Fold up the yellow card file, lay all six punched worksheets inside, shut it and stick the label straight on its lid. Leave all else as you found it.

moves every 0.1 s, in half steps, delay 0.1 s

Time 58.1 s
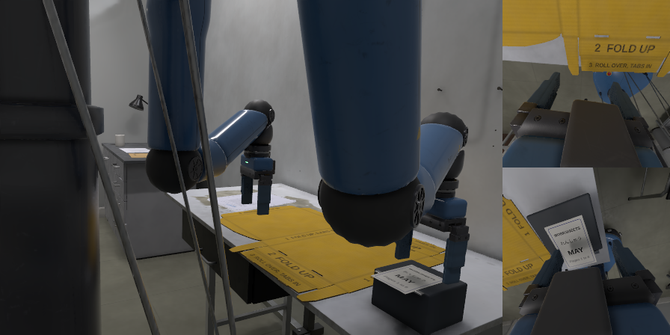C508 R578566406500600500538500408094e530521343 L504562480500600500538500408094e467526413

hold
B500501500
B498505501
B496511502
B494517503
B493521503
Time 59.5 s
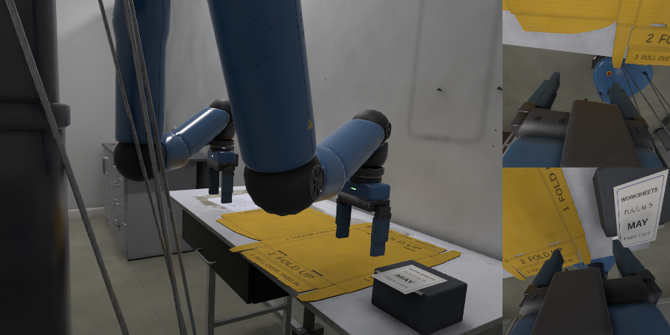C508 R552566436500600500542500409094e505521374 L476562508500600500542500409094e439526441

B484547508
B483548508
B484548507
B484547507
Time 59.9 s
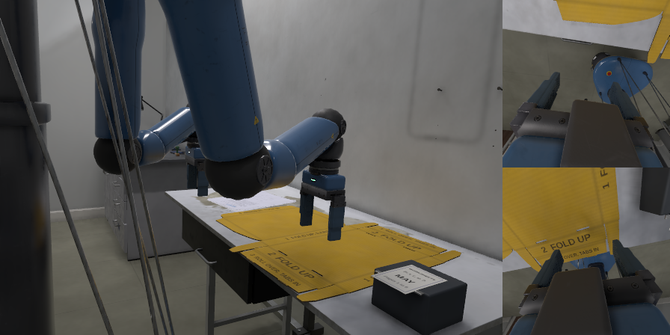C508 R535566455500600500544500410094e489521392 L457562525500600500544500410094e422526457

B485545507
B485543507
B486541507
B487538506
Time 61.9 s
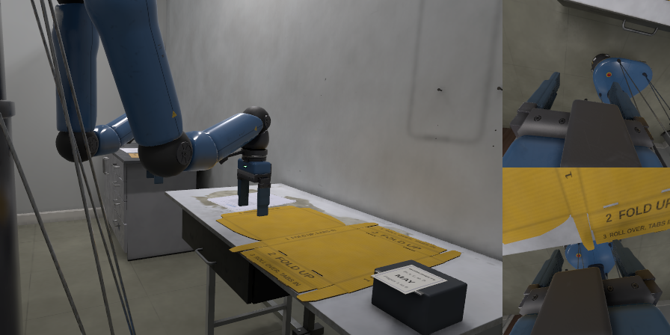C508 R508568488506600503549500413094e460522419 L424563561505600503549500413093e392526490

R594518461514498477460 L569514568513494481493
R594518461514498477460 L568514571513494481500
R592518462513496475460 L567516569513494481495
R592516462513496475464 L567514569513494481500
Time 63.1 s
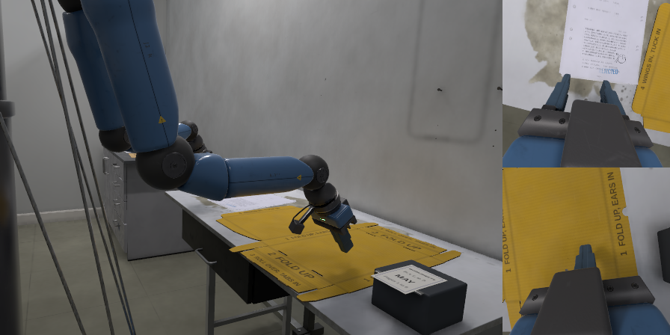C508 R562584465549582530553500415000e465523408 L470573607542585532560501420054e408521519

R500526500 L557524560512496484500
R500516500 L540542541508498488500
R500514500 L524556524506498493500
L508540509
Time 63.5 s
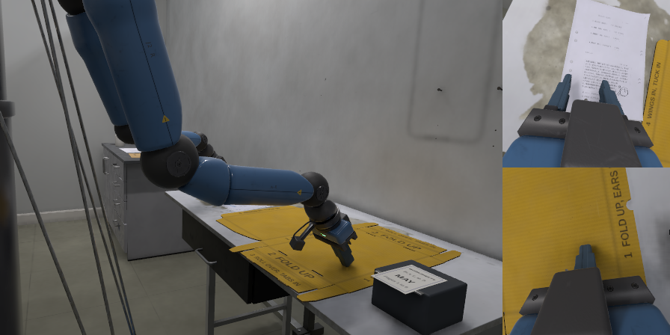C508 R562590465549582531553500415000e466523409 L481581618550577539562499422054e414516528

L503514501
hold
hold
hold
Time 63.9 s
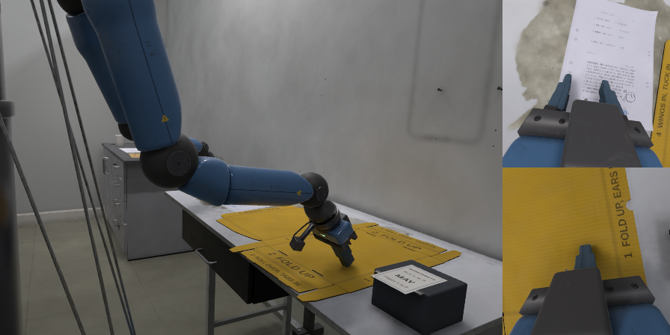C508 R562590465549581531553500415000e466523409 L481584619550576540563500422054e414515529

hold
L503500501
hold
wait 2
L504516498
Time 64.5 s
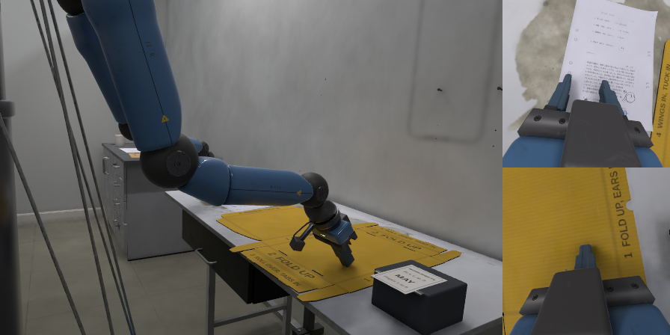C508 R562590465549581531553500415000e466523409 L481584619550576540563500422054e414515529

L505530496
L503530497500498500500
L499524498500500500500
L488514503500506500500
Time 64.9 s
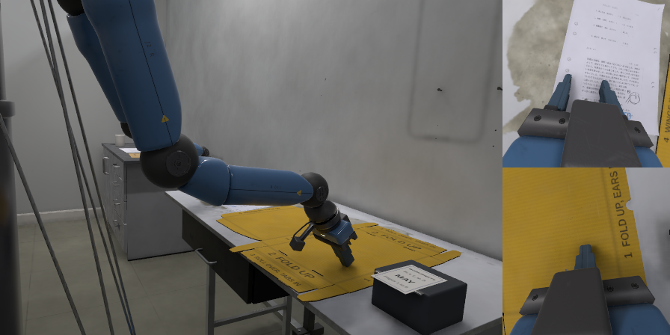C508 R562590465549581531553500415000e466523409 L482589619551576541563500422054e416514531

L469512505498512501497
L451512504498516501508
L438512499499518503500
L432512490499514503500
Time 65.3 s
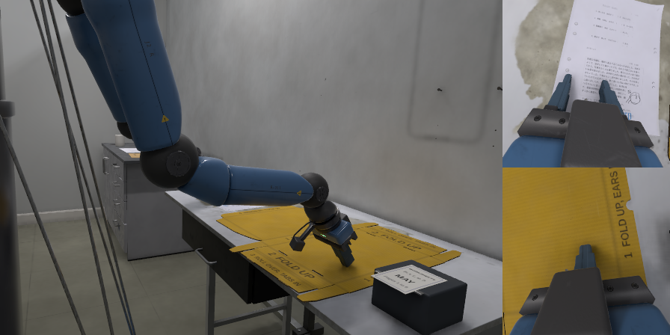C508 R562590465549581531553500415000e466523409 L473589620555576535554500416052e411515531

L433512481497510503500
L434512474497508503500
L436512469499506503500
L439512466498506501500
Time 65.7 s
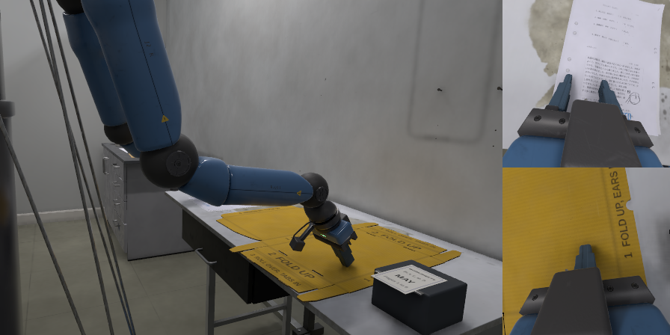C508 R562590465549581531553500415000e466523409 L459589615557576532549500413052e403519524

L442512462498508501500
L446512462499512503500
L452512464497514503500
L461512471497516503500
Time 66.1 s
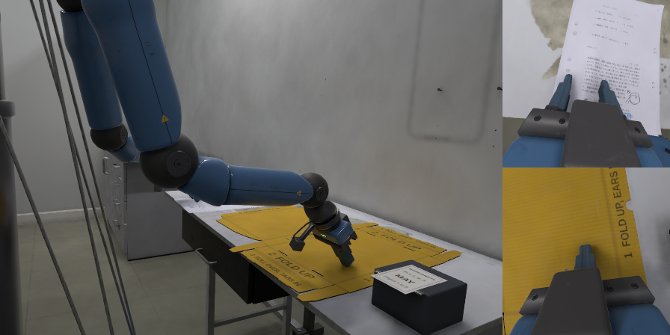C508 R562590465549581531553500415000e466523409 L447589608559576527542500409052e398522517

L473508479499514503500
L485484487499508503500
L501460488499504503495
L532460468498500501500
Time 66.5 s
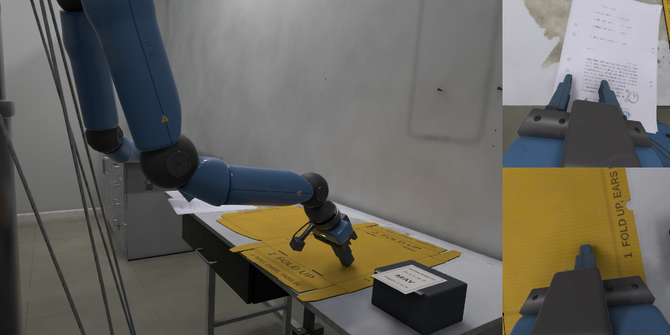C508 R562590465549581531553500415000e466523409 L443585605560576523536500407052e396523514

L561482440498496501490
L573494428500494500500
L575496428502494499487
L575496428501496497500
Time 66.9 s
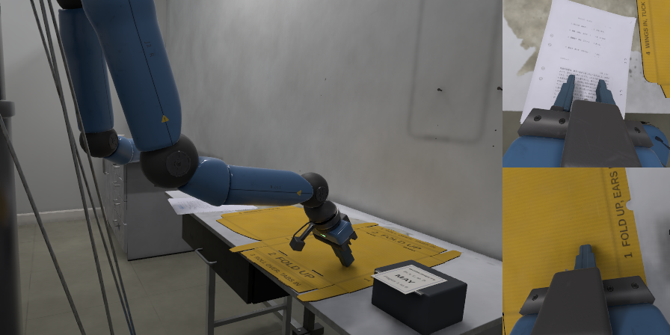C508 R562590465549581531553500415000e466523409 L458582591559576526539500408037e397526501

L575496428499496498495
L575496428499496498500
L575496428501496497494
L573496428500494500500
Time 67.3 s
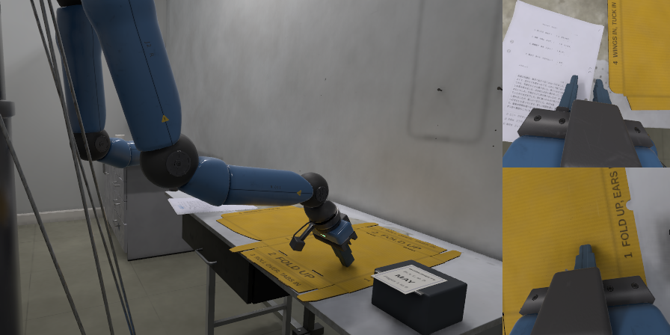C508 R562590465549581531553500415000e466523409 L475581575559575528542500409026e394526494

L573496428500494500495
L575494428499496498500
L575496428499496498495
L574496430499496498500
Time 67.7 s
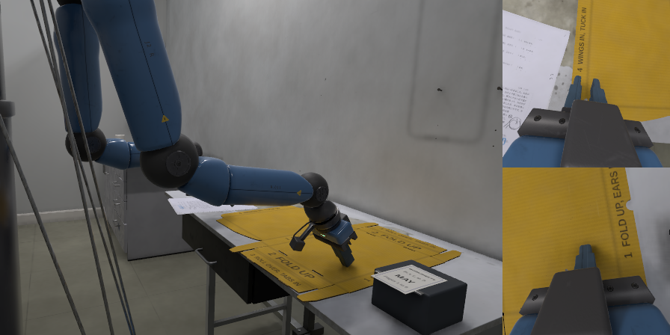C508 R562590465549581531553500415000e466523409 L491580559558575531546500411016e394526492

L573496428499496498494
L575494428499494498500
L573496428500494500500
L574496430500496500500
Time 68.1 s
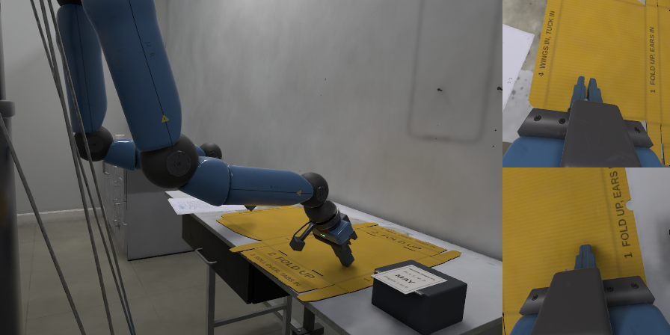C508 R562590465549581531553500415000e466523409 L507579543557575534550500413009e400526494

L574498430499496498491
L568502435499496498500
L557512445499496498500
L535536465
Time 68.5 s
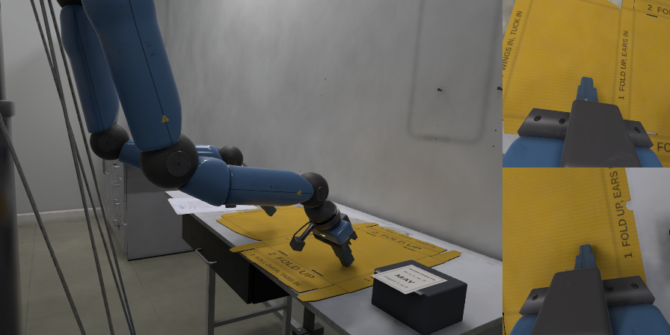C508 R562590465549581531553500415000e466523409 L522580528557574536553500415000e411524494

L514554487
L504546498
L500526500
L500516500
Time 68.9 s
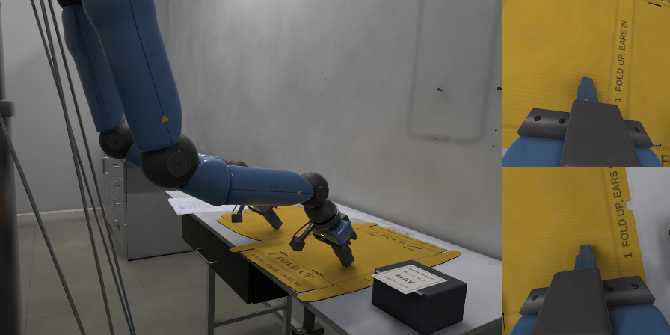C508 R562590465549581531553500415000e466523409 L524589527557574536553500415000e414524494

L500516500
hold
R498510501
hold
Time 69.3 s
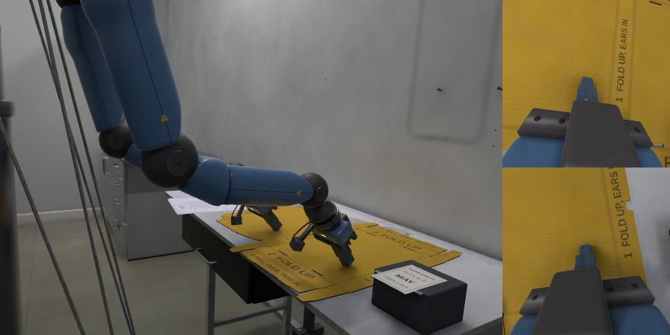C508 R562590465550581531553500415000e466523409 L524589526558573536553500415000e414524494

hold
R489510485499502503500 L498514490499502503500
R480510469499506503500 L495514478499506503500
R460510454499508503500 L480514465497508503500
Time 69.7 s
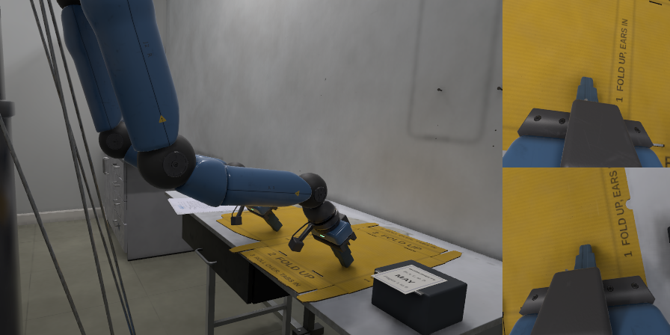C508 R560590463551581530551500414000e463524407 L524589525558573535551500414000e413524494

R444510446497508503500 L462514458497508503500
R430510450497506503500 L442514458499506503500
R425510459 L429514463
R423510468 L422514471
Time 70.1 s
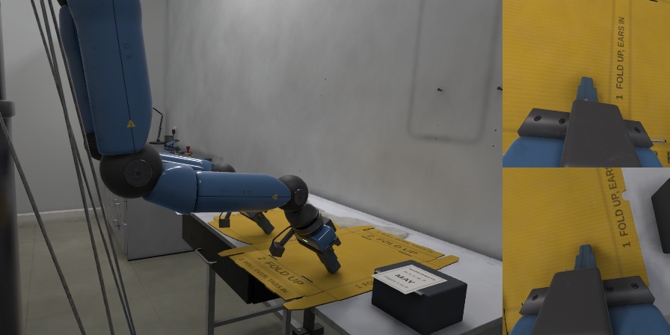C508 R547590452552581528548500412000e448526399 L514589516560573533548500412000e401526492

R423510475 L418516473
R425510474499498503500 L420516472498498505500
R429510472 L424516470
R442510473 L439516475
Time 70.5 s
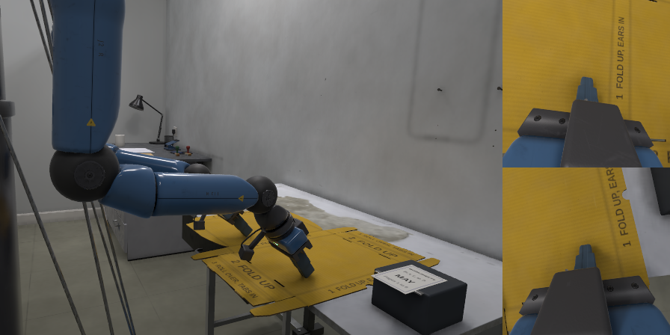C508 R531590447552581528548500413000e434525390 L497589510560573533548500412000e385526491

R459510476499502503500 L456514480
R478510485 L475514489
hold
R497510497
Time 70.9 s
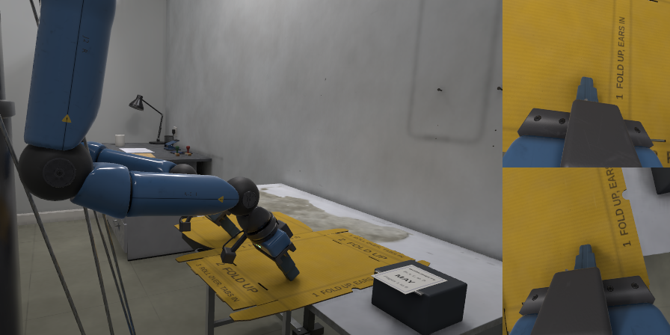C508 R526590444552581528548500412000e429524387 L492589507560573533548500413000e380525492

hold
R497504497 L494508501
R497476497 L493480499
R493446505497500503500 L489452505495502504500
R478454540496498506500 L473458527484504503500
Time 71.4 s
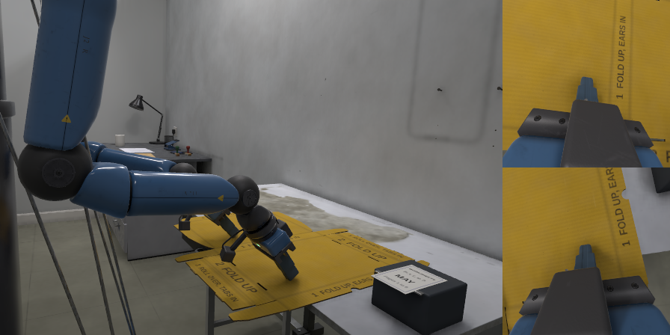C508 R526586444551582527548500412000e428524387 L492586507559574532548500412000e378525492

R459486575494498511500 L449486553473504503500
R452500591493498514500 L439500564466504502500
R451502593493498514500 L439502564464504503500
R452504595493498514500 L440504561466504502500
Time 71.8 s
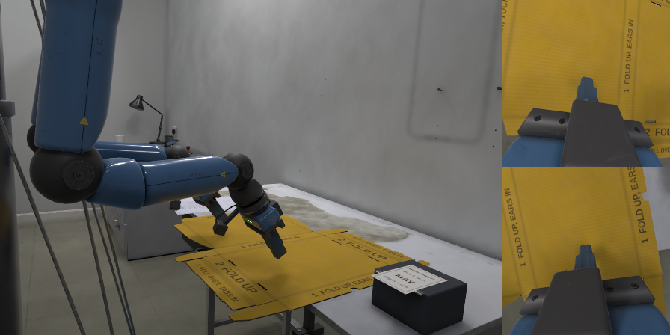C508 R517582460544587524549499413000e437526389 L480582519558580514546482413000e372523482

R453504593493498514500 L440502561466506502500
R452502591493498514500 L440500563466506502500
R451502592493498514500 L440500563466506502500
R451502593493498514500 L439502564465506505500
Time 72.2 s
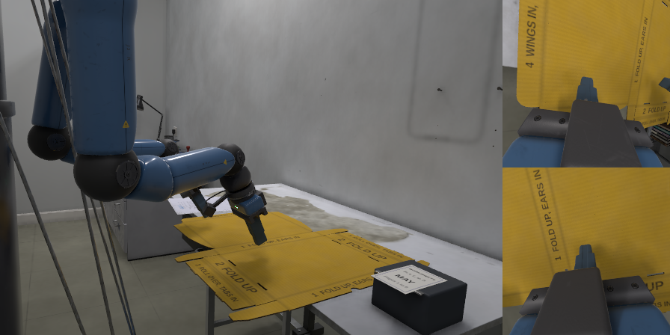C508 R506583480535592519550499413000e447526402 L467582532557581489542460419000e383525479

R451502593493498514500 L439502564465506505500
R451502592493498514500 L438504562465506505500
R451500592493498514500 L443510560467504506500
R451500592495498513500 L456538550480502504500
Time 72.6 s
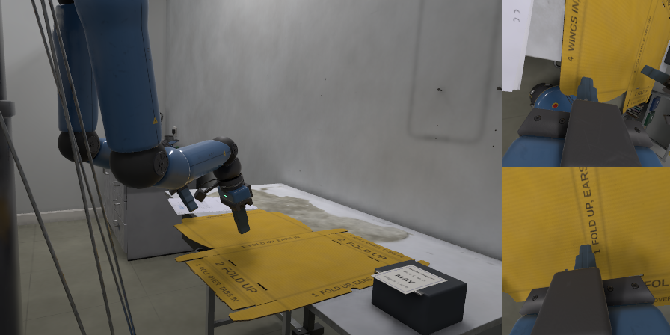C508 R495583501525596514551499414000e453523420 L453583546555576466540440431000e394526494

R453504586494498511500 L474562535493502503500
R466520563495498509500 L488546518
R479536537498498505500 L496516506499500503500
R491536515 L500502500
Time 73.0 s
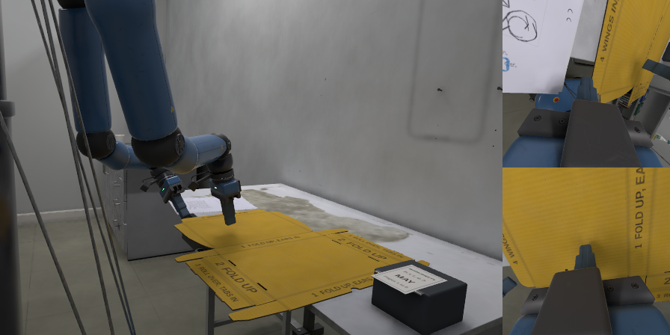C508 R487586518518598510552499415000e455517436 L448592553554574460540436434000e396526502

R499526503501500502500
R500522500
R500518500
R499520498
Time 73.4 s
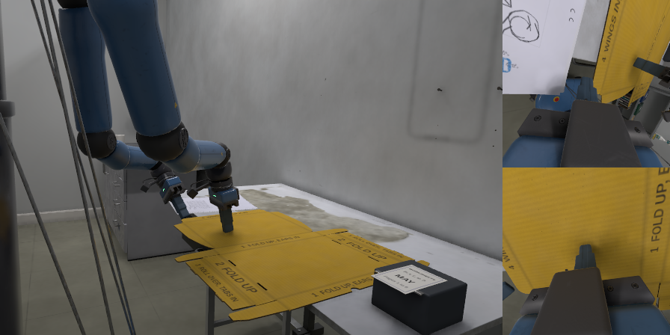C508 R486591519517598510552500415000e456515438 L448592552553574460540436434000e396525502

L501502502500500500500
hold
hold
hold
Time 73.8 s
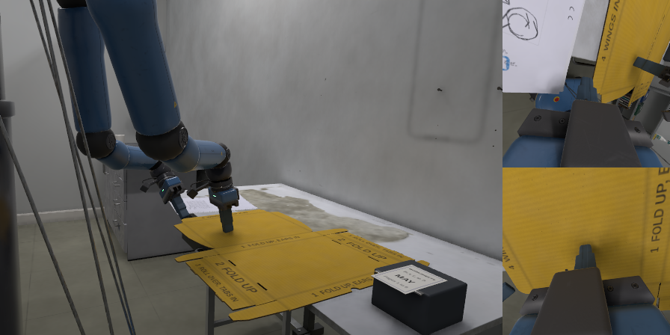C508 R486591519517598510552500415000e456516438 L448592552554575460540436434000e396526502

hold
L502502505
hold
hold
hold
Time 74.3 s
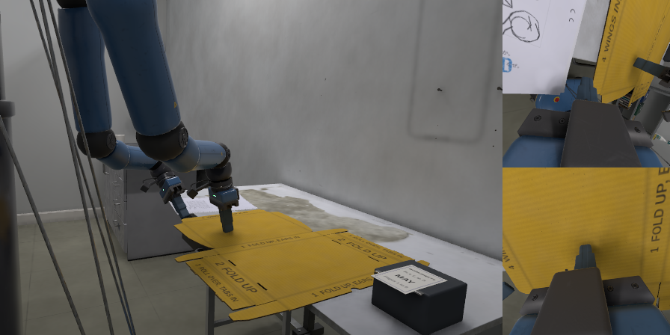C508 R486591519517598510552499415000e456516438 L448592553554575460540436434000e396525503

L510520489
L519534479
L515510480
L509476490
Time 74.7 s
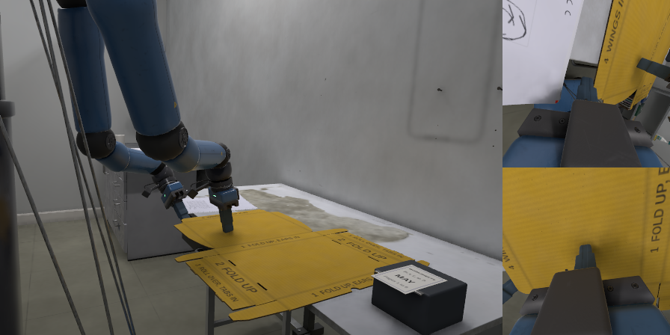C508 R486591519517598510552499415000e456516438 L451595549553575460540436434000e396526501

L510462487502500499500
L516462478504500500500
L521470469513500505500
L523480464524498509500
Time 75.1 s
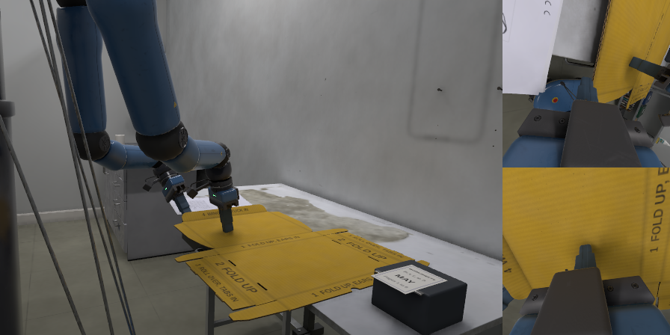C508 R486591519518598509552499415000e456516438 L452588546551579466542442430000e394526494

L526494460527498512500
L529506457527498512500
L528522459526498510500
L524530465526498508500
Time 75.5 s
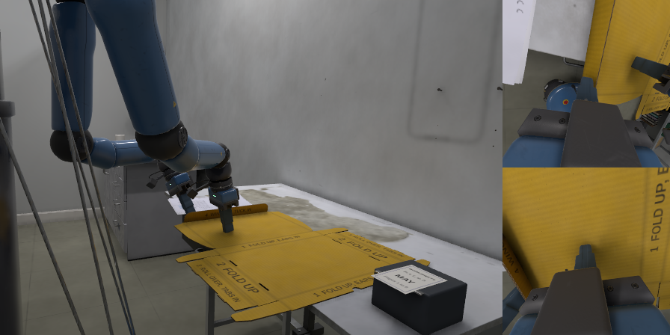C508 R486591518518598509552499415000e456515438 L456588540543589487548465420000e387526482

L518522477515498504500
R498520501
hold
hold
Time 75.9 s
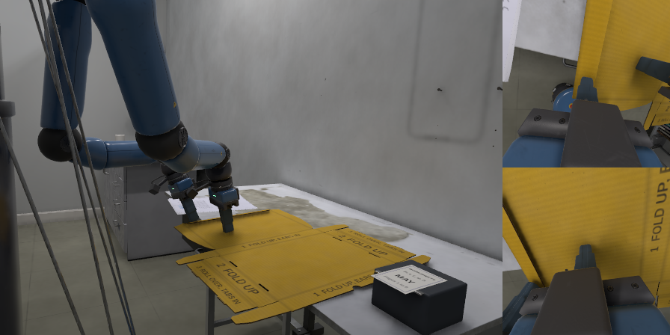C508 R486591518518598510552499415000e456516438 L458589537541591495550473418000e384525480

L500466504
R498514501 L495426509497500499500
R498484501 L498440495501500497500
R504456494503500501500 L502474475505500496500
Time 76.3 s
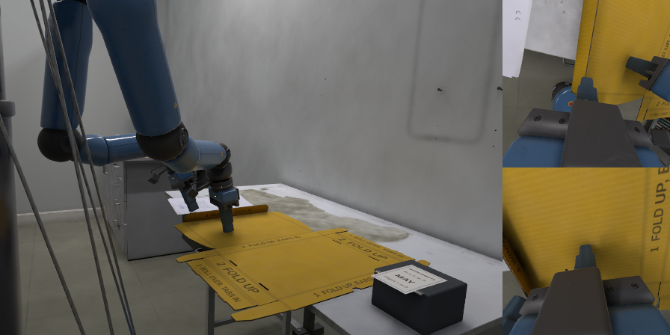C508 R486590518517598509552499415000e455516437 L458579537542591494550472418000e383525478

R527458466511500506500 L504488463507500495500
R549482433519500513500 L503490462507500495500
R562496416522500516500 L506496460509500492500
R565498415524500516500 L511502460511502491500
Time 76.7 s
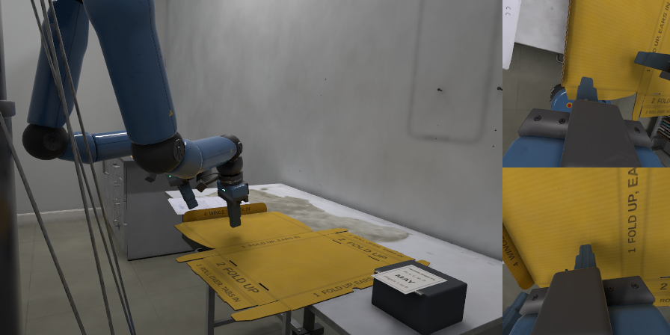C508 R495584507509597521552514415000e456522422 L459577529546589500548475416000e375523474

R562498418524500516500 L513506464511502491500
R561498421522500515500 L512506467513500490500
R561498421522498515500 L505508467513500490500
R560498419522498515500 L501508467513500490500
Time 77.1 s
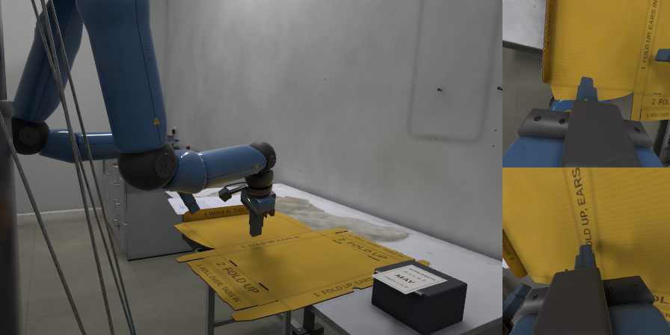C508 R509583489497592539549535420000e456525408 L461578521552585508546480414000e364520472

R562498418522500515500 L497508469512500493500
R562498418522500515500 L493510470512502493500
R561498421522500515500 L488512473511502491500
R561496421522500515500 L482512475509500492500
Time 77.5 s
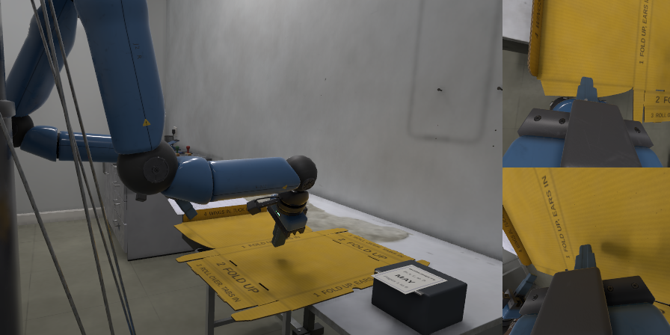C508 R523583470486583554544554428000e459525404 L459581515557581515544485412000e354516474

R563494420522500515500 L475512478508500494500
R560498423520498515500 L470514481508500494500
R544518441516498511500 L469516483508500494500
R526536465510500507500 L472520486507500495500
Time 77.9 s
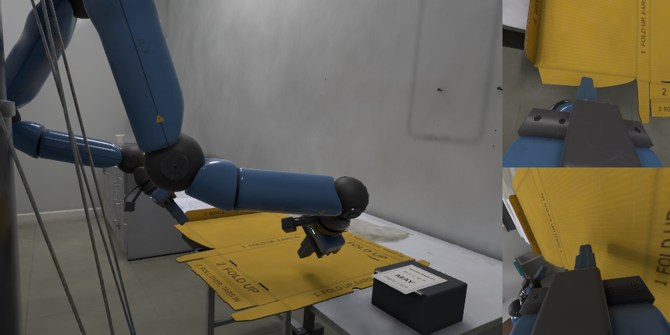C508 R535583454478571566538569439000e472522402 L453584510561577520544489411000e345511478

R512538484 L477528493505500498500
R505530496 L482536499
R499524503 L486538502502500499500
R498522501 L487536501
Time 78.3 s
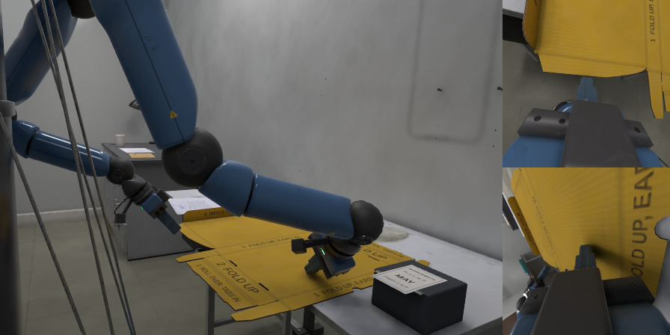C508 R537590452477570568537571440000e477520401 L449591509562575522544491410000e343511479

R500518500 L492522501
L498508501500500500500
R498516501
hold
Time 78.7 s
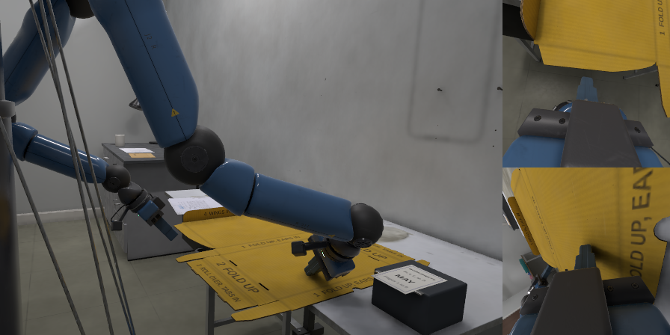C508 R537590452476569568537571440000e478520402 L448594509562575523544491410000e344511479

hold
hold
L504500498
L505498498
hold
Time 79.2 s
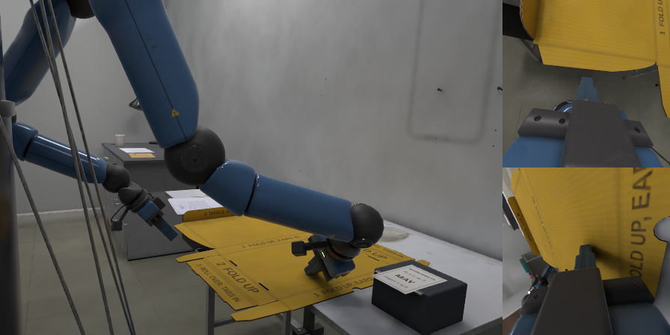C508 R537590452476569568537571440000e478520402 L448594509562575523543491410000e344511480

hold
hold
L521522508
L538542516
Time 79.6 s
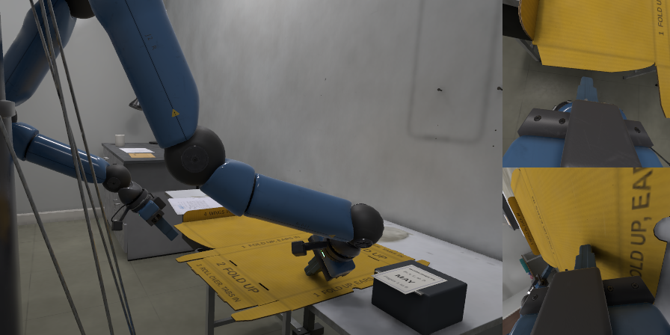C508 R537590452476569568537571440000e478520402 L449596510562575523543491410000e346512480

L546544519
L540528517
L526478508497502497500
L513428499492508492500
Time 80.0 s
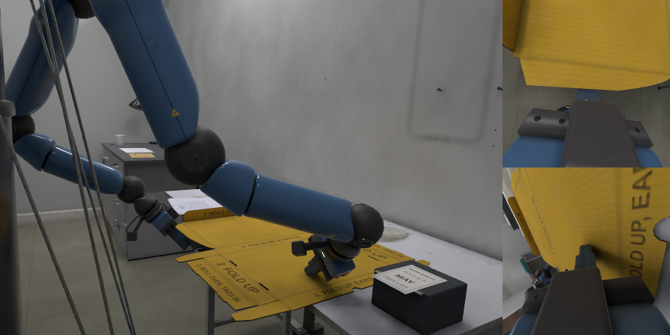C508 R537590452476569568537571440000e478520401 L457599513563574521543489410000e354516479

L517404488492512491500
L525402478492512491500
L535408465491512489500
R498516501 L543416453491512489500
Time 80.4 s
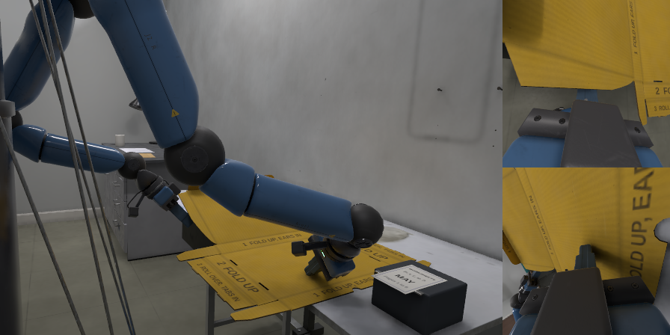C508 R537590452477569568537571440000e478520401 L461579508570571511534481408000e349513475

L552428440489512490500
L561442430489512490500
L567458423491512489500
L568476420489512490500
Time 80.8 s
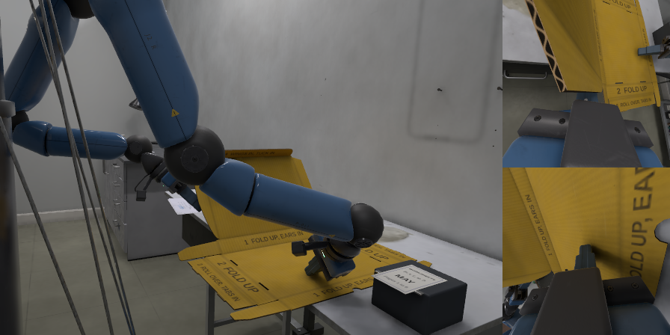C508 R537590452477569568537571440000e478520402 L473566494576565500524472407000e350515488

L569498417488514488500
L569516417489512490500
L564542426493508494500
L561558436
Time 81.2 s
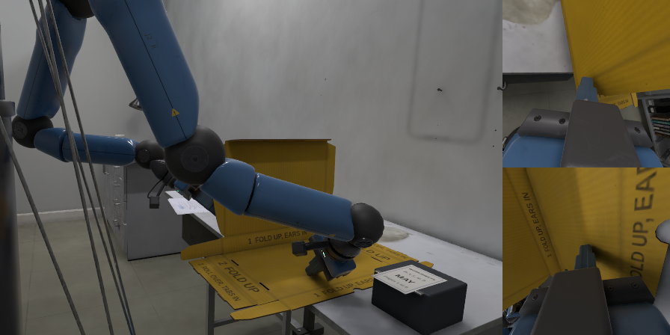C508 R537590452477570568537571440000e478520402 L486569477580559489514464408000e362521497

L551558443
L540552452
L525534472
hold
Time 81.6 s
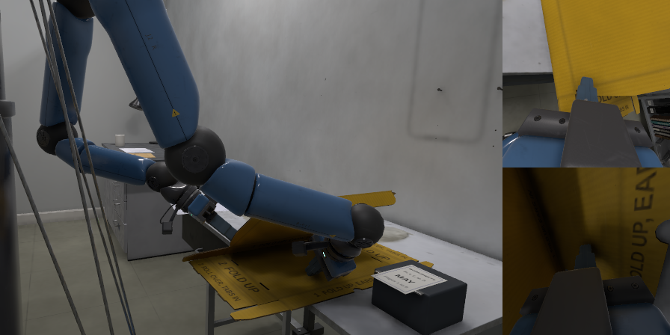C508 R537590452477569568537571440000e478520401 L494579467580559489514463408000e374524497

hold
hold
L481480517
L458458534
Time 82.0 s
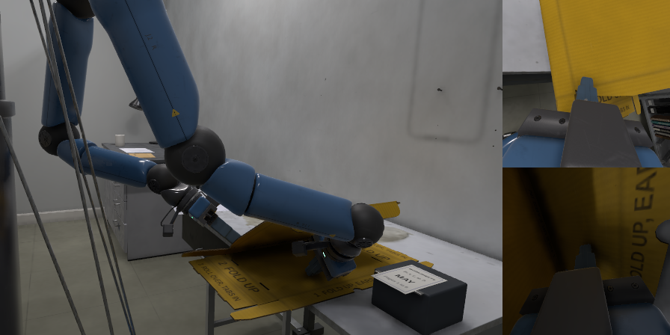C508 R537590452477569568537571440000e478520401 L493577468580559488514463408000e372524498

L443458540
L435464537
L429472533
L426478526499500503500
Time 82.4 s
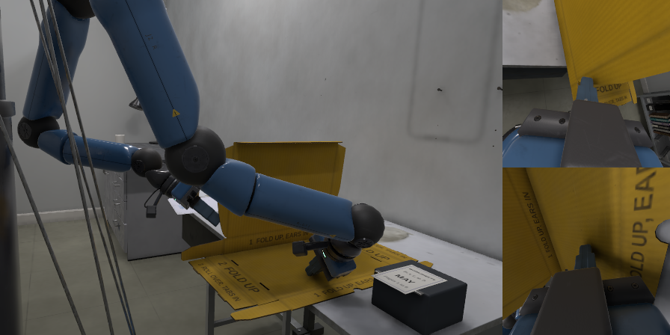C508 R537590452477569568537571440000e478520401 L479569476580559488514463408000e355518500

L423484510502496514500
L425488494503492527500
L444490481506488533500
R495510502 L468494472506488533500
